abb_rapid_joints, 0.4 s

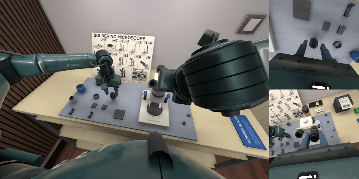R joints 120 25 -93 140 -105 95 -64, 359 -65 1124, 70 -2 -71, -3 -100 0, 30. L joints 86 46 -96 102 -95 82 56, 461 203 922, 0 0 -100, 1 100 0, 46. Torso joints 416. Base. Head 10 46. Camera 109 14 1345, 68 12 -72, 17 -99 0
T_ROB_R: MoveAbsJ [119.8,25.1,-92.5,139.9,-105.0,95.5,-64.4], vmax, fine, tool0;
T_ROB_R: g_MoveTo 29.8;
T_ROB_L: MoveAbsJ [86.1,46.0,-95.9,101.8,-94.8,82.1,55.6], vmax, fine, tool0;
T_ROB_L: g_MoveTo 45.8;
Set_torso [415.7];
Set_base [0.0,0.0,0.0];
Set_head [9.9,45.9];

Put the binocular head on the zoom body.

T_ROB_R: MoveAbsJ [119.4,25.0,-93.1,139.7,-105.9,95.2,-64.5], vmax, fine, tool0;
T_ROB_R: g_MoveTo 0.0;
Set_base [-0.1,0.0,0.0];
Set_head [9.8,45.9];
